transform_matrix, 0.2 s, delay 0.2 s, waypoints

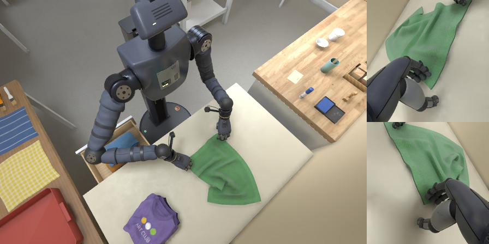R 430 -167 818, -4 -3 -100, 81 58 -5, 46, tips 15 17 125, 21 78 125, 4 77 125, -13 78 122, -28 80 109. L 437 115 818, -4 3 -100, -81 59 5, 46, tips 15 -16 124, 21 -78 126, 4 -77 125, -12 -78 121, -28 -79 109. Base. Camera 562 -291 1839, -29 26 -92, 63 77 2
right matrix: -0.583 0.812 -0.043 0.430 0.813 0.582 -0.028 -0.167 0.002 -0.051 -0.999 0.818; gripper: 0.046; thumb: 0.015 0.017 0.125; index: 0.021 0.078 0.125; middle: 0.004 0.077 0.125; ring: -0.013 0.078 0.122; little: -0.028 0.080 0.109
left matrix: -0.591 -0.806 -0.037 0.437 -0.807 0.590 0.025 0.115 0.001 0.045 -0.999 0.818; gripper: 0.046; thumb: 0.015 -0.016 0.124; index: 0.021 -0.078 0.126; middle: 0.004 -0.077 0.125; ring: -0.012 -0.078 0.121; little: -0.028 -0.079 0.109
base: 0.000 0.000 0.000

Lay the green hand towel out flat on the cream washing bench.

right matrix: -0.579 0.814 -0.042 0.427 0.816 0.578 -0.025 -0.167 0.003 -0.049 -0.999 0.817; gripper: 0.045; index: 0.021 0.077 0.125; middle: 0.005 0.077 0.126; ring: -0.012 0.078 0.122; little: -0.028 0.079 0.109
left matrix: -0.592 -0.805 -0.036 0.433 -0.806 0.592 0.027 0.116 -0.001 0.045 -0.999 0.816; gripper: 0.047; thumb: 0.015 -0.016 0.125; index: 0.021 -0.077 0.125; middle: 0.004 -0.078 0.126
base: -0.075 0.000 0.000
